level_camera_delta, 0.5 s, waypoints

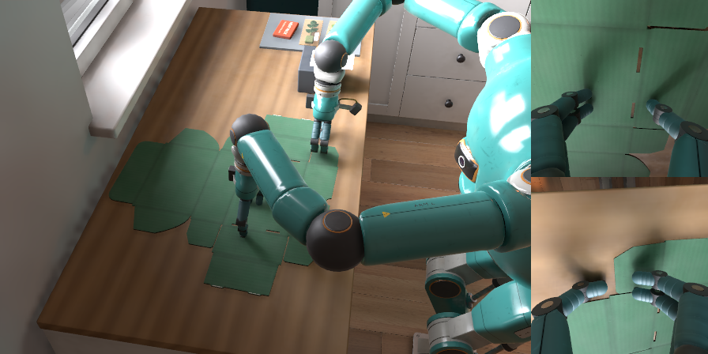R 126 946 1053, -4 99 -16, -22 -16 -96, 30, tips 0 -24 130, 12 23 130, -12 23 130. L -46 932 819, -4 100 2, -23 1 -97, 75, tips 0 47 145, 12 -46 147, -12 -45 146. Base. Camera 951, -1 71 71, 100 1 0

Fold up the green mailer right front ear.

R498507496500501499501t500499500i500500500m500500500 L501510500498500500503t500500500i500497501m500499500 B501501500
